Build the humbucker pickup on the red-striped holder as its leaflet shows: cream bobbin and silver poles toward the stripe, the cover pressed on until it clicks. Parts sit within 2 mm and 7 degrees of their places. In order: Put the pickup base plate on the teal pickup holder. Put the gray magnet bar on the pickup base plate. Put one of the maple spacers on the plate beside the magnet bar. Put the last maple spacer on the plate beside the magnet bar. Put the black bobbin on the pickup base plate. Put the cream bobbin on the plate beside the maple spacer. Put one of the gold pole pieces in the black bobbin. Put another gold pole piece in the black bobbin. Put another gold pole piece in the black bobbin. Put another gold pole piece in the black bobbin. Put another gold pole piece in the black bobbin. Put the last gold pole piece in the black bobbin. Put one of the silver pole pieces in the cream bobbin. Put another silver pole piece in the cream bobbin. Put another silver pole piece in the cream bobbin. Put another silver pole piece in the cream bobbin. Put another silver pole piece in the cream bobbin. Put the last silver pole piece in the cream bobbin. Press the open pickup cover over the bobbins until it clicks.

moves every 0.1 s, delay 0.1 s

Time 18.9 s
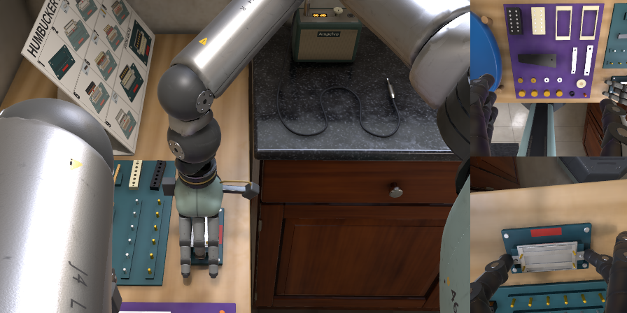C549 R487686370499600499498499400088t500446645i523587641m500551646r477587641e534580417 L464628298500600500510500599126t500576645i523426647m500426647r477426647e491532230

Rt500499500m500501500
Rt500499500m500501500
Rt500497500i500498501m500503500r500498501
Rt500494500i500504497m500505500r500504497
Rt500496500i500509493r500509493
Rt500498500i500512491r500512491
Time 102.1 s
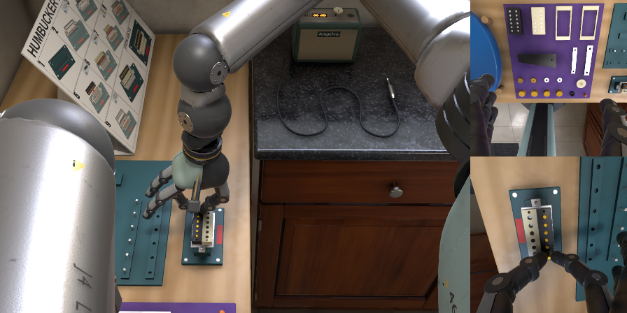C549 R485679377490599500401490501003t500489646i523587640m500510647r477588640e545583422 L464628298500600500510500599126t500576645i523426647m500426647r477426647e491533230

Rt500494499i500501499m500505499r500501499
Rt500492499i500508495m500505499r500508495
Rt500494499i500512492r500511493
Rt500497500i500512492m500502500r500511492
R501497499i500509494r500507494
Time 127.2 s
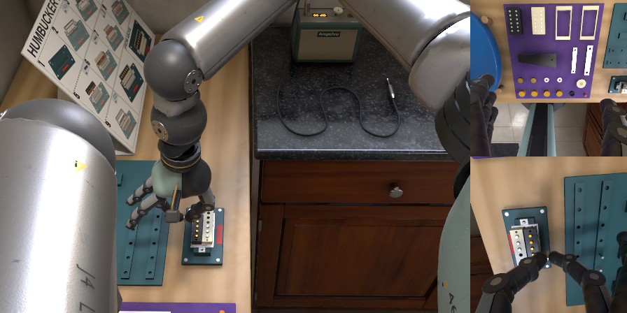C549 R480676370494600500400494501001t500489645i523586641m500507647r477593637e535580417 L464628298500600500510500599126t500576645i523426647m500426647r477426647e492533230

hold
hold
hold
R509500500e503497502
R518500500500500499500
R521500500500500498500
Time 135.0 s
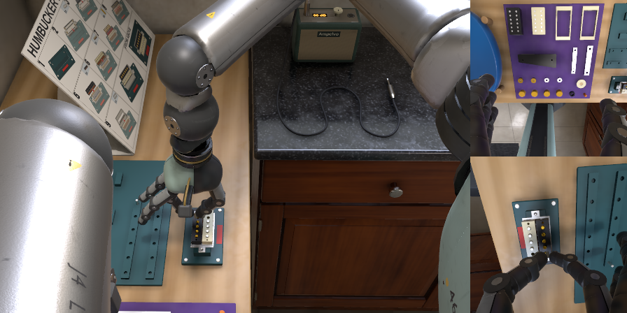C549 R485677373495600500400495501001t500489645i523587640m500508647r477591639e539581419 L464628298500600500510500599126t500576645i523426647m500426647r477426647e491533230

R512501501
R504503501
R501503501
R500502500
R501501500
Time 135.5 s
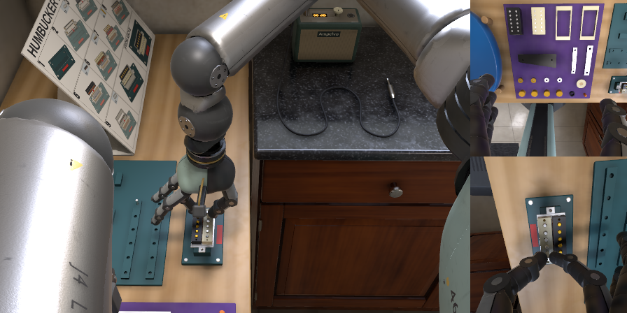C549 R489678374496600500400496501001t500489645i523587640m500508647r477591639e543582421 L464628298500600500510500599126t500576645i523426647m500426647r477426647e491533230

hold
R501500499
R501501499
hold
hold
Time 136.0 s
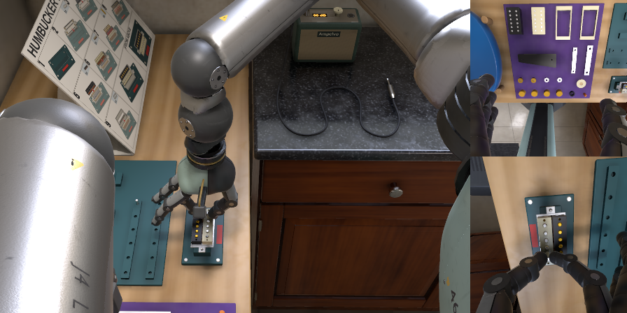C549 R489679374496600500400496501001t500489645i523587640m500508647r477591639e543582421 L464628298500600500510500599126t500576645i523426647m500426647r477426647e491533230

hold
Rt500502499m500496498r500501499
Rt500499500m500499500r500501500
Rm500501500
Rt500499500r500501499
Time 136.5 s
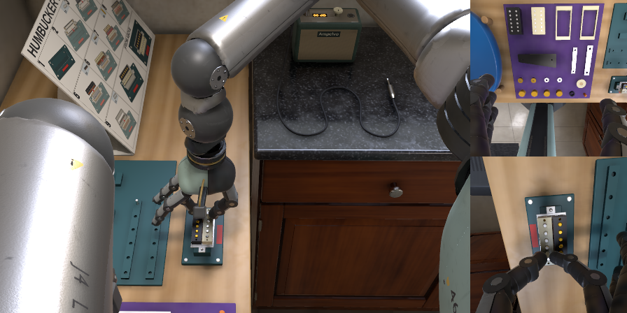C549 R489679374496600500400496501002t500489645i523587640m500509647r477590639e543582421 L464628298500600500510500599126t500576645i523426647m500426647r477426647e491533230

Rt500499500m500501500
Rt500499500m500502500r500498501
Rt500495500i500501499m500505500r500499501
Ri500508495m500505500r500506496
Ri500510493r500510493
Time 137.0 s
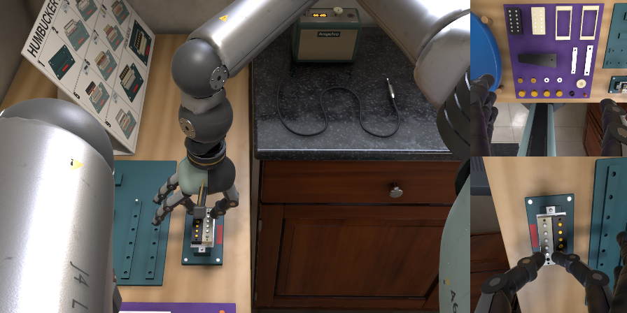C549 R489679374496600500400496501008t500486645i523587640m500512647r477590639e543582421 L464628298500600500510500599126t500576645i523426647m500426647r477426647e491533230

Rt500498500i500510493r500507494
Ri500508494r500505496
Ri500507495r500504497
R500497499i500504497
R501494499i500503498r500504496
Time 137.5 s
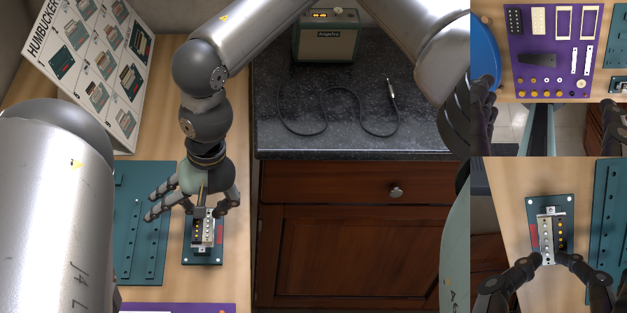C549 R489679374496600500400496501014t500483645i523601631m500515647r477598633e543582421 L464628298500600500510500599126t500576645i523426647m500426647r477426647e491533230

R495494501r500504496
R484495505
R472496510r500502498e484493494
R463497513
R459498515500501501500
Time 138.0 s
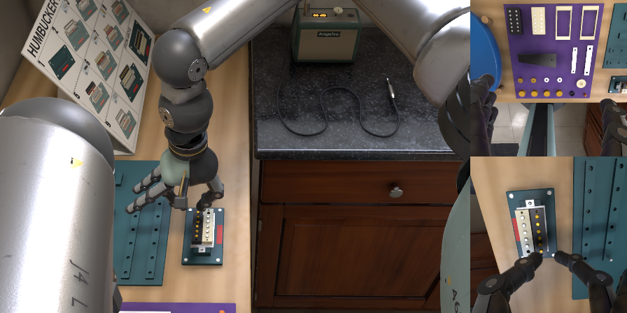C549 R480677378496600500400496501014t500483645i523603629m500515647r477598634e539581419 L464628298500600500510500599126t500576645i523426647m500426647r477426647e491532230

R458499516r500505495
R460502514
R463509513
R473514510
R484516506501500501500e485506490
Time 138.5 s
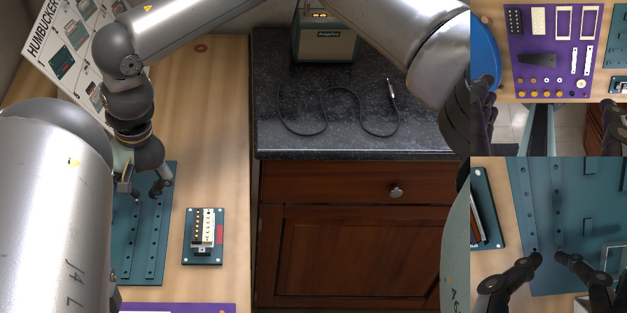C549 R458680386496600499400496502014t500483645i523603629m500515647r477598634e527581413 L464628298500600500510500599126t500576645i523426647m500426647r477426647e491532230

R493515503e490504493
R498510501
R501505499
R502503498
hold
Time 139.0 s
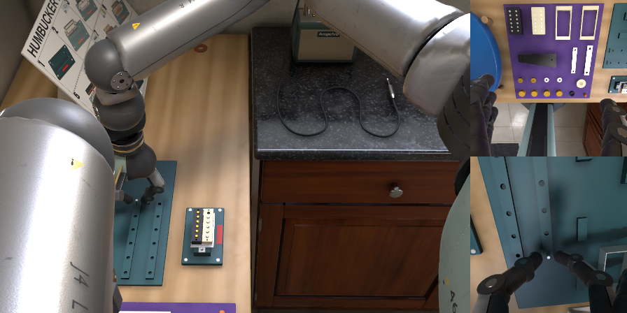C549 R455686387495600500400495502014t500483645i523603629m500515647r477598634e522583410 L464628298500600500510500599126t500576645i523426647m500426647r477426647e491533230

hold
hold
R501499500t500504500m500495500
R500500500t500506500m500494500
Rm500494500
R501500499t500506500m500494500
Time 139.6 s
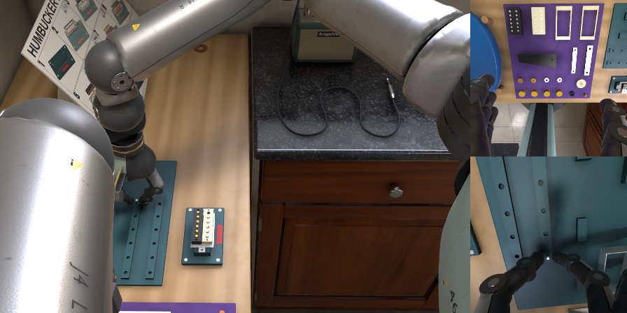C549 R455687387495600500400495502007t500486645i523603629m500511647r477598634e522583410 L464628298500600500510500599126t500576645i523426647m500426647r477426647e491533230

Rt500506500m500494500
Rt500502499m500497499
Rt500504498i500498501m500492496r500503497
R501498499i500495504r500501500
R501493499t500506498i500494505m500490496r500499501
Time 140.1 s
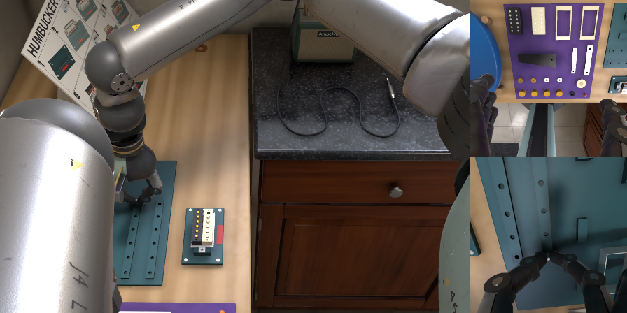C549 R455687387495600500400495502001t500489645i523601630m500508647r477597634e522583410 L464628298500600500510500599126t500576645i523426647m500426647r477426647e491533230

R502487499i500494505r500498501
R508480496i500494505m500491497r500497502
R516476491i500494505r500497502
R528478486i500495503m500491496r500495504
R539484481i500498501r500494504
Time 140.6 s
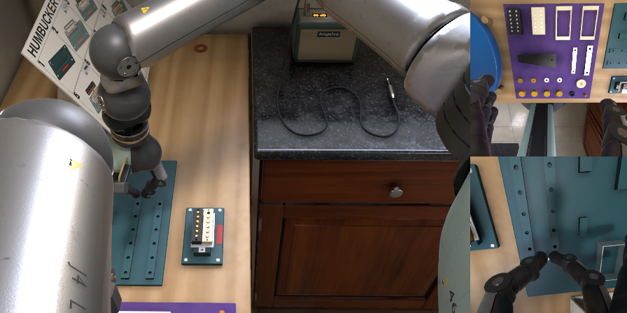C549 R460678385494600500400494502001t500490645i523593637m500508648r477594636e526580412 L464628298500600500510500599126t500576645i523426647m500426647r477426647e491533230

R541492480500499500500r500496503e522498512
R538499481i500498501r500500499e516499508
R530502485500500500500i500496502r500499500
R521503490
R511502495i500497502r500496502
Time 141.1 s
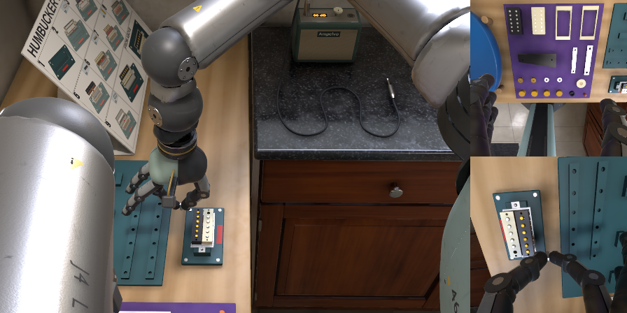C549 R479676376493600500400493501000t500490646i523588640m500508647r477590639e537580418 L464628298500600500510500599126t500576645i523426647m500426647r477426647e491532230

R503499498
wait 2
R501499499
hold
R506499499
R515500499500500501500
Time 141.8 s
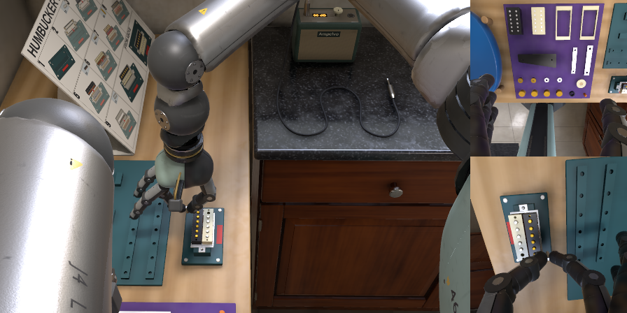C549 R480676376494600500400494502000t500490646i523587641m500508647r477586640e538580419 L464628298500600500510500599126t500576645i523426647m500426647r477426647e491532230

R521500500500500502500
R523500500500500502500
R517501500
R508502501
R502502501500500500500
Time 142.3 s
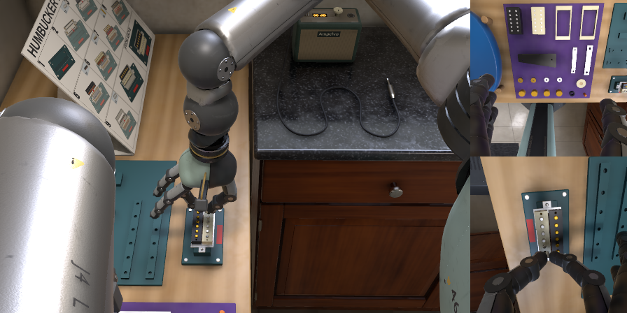C549 R489677376491600500400491502000t500490646i523586641m500508647r477586640e547582422 L464628298500600500510500599126t500576645i523426647m500426647r477426647e491532230

R500502501
R501502500
hold
R501500499
R501501499
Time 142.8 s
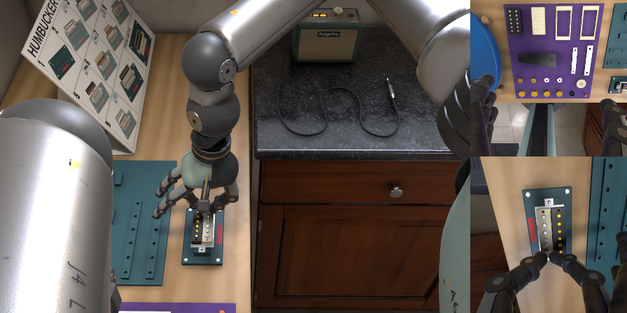C549 R489678377491600500400491502000t500490646i523586641m500508647r477586640e547583422 L464628298500600500510500599126t500576645i523426647m500426647r477426647e491532230

hold
hold
hold
Rt500503499m500495498
Rt500501500m500499500
Rt500499500m500501500
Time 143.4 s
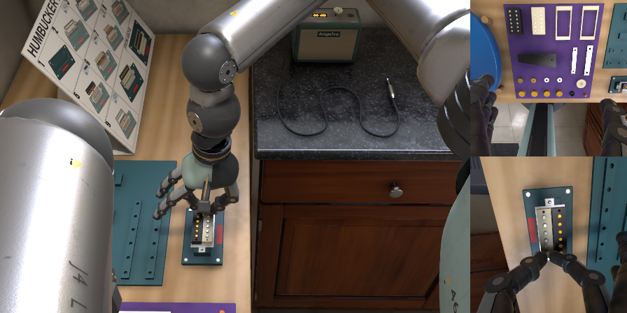C549 R490679377491600500400491502001t500489646i523586641m500508648r477586640e547583422 L464628298500600500510500599126t500576645i523426647m500426647r477426647e491532230

Rt500499500
Rt500498500m500501500
hold
Rt500495499i500501499m500505499r500501499
Rt500494499i500508495m500506499r500508495
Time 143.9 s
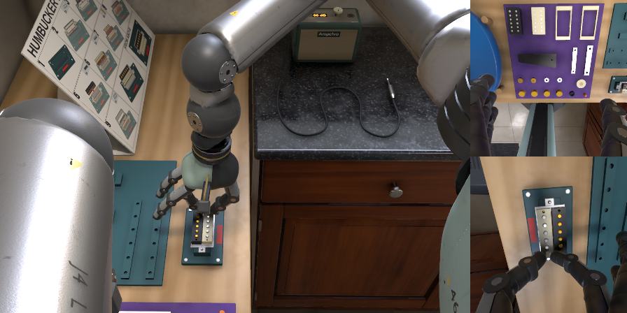C549 R490679377491600500400491502005t500487646i523586641m500510648r477586640e547583422 L464628298500600500510500599126t500576645i523426647m500426647r477426647e491532230

Rt500496499i500512492m500505499r500512492
Ri500512491r500512492
Ri500509493r500509493
Rr500506496
R501498499i500504497
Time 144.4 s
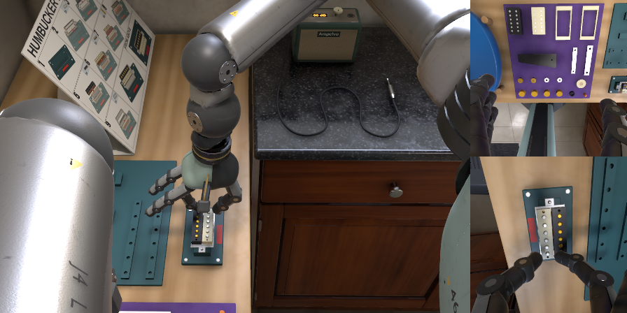C549 R490679377491600500400491502014t500483645i523600631m500515647r477599632e547583422 L464628298500600500510500599126t500576645i523426647m500426647r477426647e491532230

R501495499r500502498
R495493501500496500500t500497500m500503500
R485494504500488500500t500493500m500507500
R477496507501483500500t500490500m500510500
R475497508501481499500t500488500m500512500e481493493
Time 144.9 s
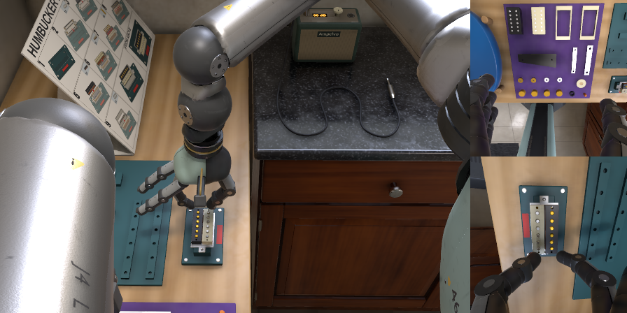C549 R485677378492600499401491490021t500480645i523602630m500519647r477602629e546582422 L464628298500600500510500599126t500576645i523426647m500426647r477426647e491532230

R475498509501481499500t500487500i500501499m500512500
R475498508501481500500t500487500m500512500
R476499508501481500500t500487500m500512500
R475498508501480500500t500487500m500512500
R476499508501481499500t500487500m500512500
